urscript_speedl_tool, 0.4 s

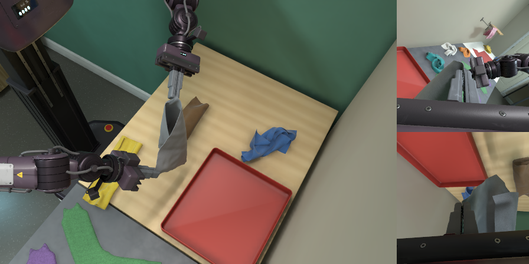R -104 901 368, 69 69 21, -55 30 78, 2. L -48 752 525, -10 25 -96, -84 -54 -5, 2. Base. Camera 1957, 2 88 48, 100 -2 0

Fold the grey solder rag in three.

speedl(in_tool([0.026, -0.035, -0.066, 0.07, 0.31, -0.25]), a=5) # right
rq_move(255) # right
speedl(in_tool([-0.013, -0.026, 0.019, -0.26, -0.06, 0.40]), a=5) # left
rq_move(255) # left
set_base([0.000, 0.000, 0.000])
